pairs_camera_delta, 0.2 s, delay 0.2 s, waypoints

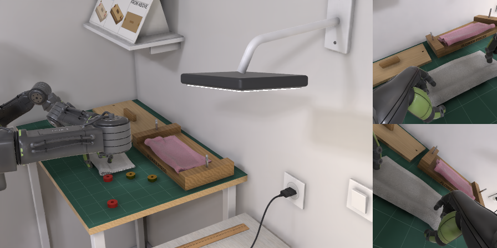R -281 124 1643, 4 91 41, 89 -22 40, 32, tips 15 15 124, 15 80 126, 6 44 74, -10 40 65, -21 39 59. L -365 60 1791, 21 97 8, -89 22 -41, 32, tips 15 -15 124, 15 -79 125, 7 -43 74, -10 -40 66, -21 -39 59. Base. Camera 805, -3 -91 -40

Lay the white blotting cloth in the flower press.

R: position x=-1 y=-4 z=-2 rotation rx=-0.2 ry=-0.1 rz=+0.2 grip=-1 thumb thumb_x=+0 thumb_y=+0 thumb_z=+0 index index_x=+0 index_y=-1 index_z=+0 middle middle_x=+0 middle_y=+0 middle_z=+0 ring ring_x=+0 ring_y=+0 ring_z=+0 little little_x=+0 little_y=+0 little_z=+0 | L: position x=-1 y=-4 z=-3 rotation rx=-0.2 ry=-0.1 rz=+0.4 grip=+1 thumb thumb_x=+0 thumb_y=+0 thumb_z=+0 index index_x=+0 index_y=+0 index_z=+0 middle middle_x=+0 middle_y=+0 middle_z=+0 ring ring_x=+0 ring_y=+0 ring_z=+0 little little_x=+0 little_y=+0 little_z=+0 | base forward=+0 left=+0 turn_left=+0.0
